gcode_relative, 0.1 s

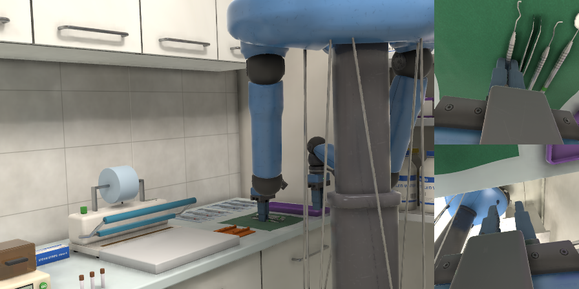R 457 -16 60, 0 0 -100, 74 -67 0, 26. L 506 187 13, 0 1 -100, 72 -69 -1, 7. Base. Camera -1376 399 418, 100 -2 -6, -3 -100 -4

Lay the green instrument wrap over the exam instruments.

T2 G91 G1 X0.0 Y0.0 Z0.0 A0.0 B0.0 C0.0 S17.7
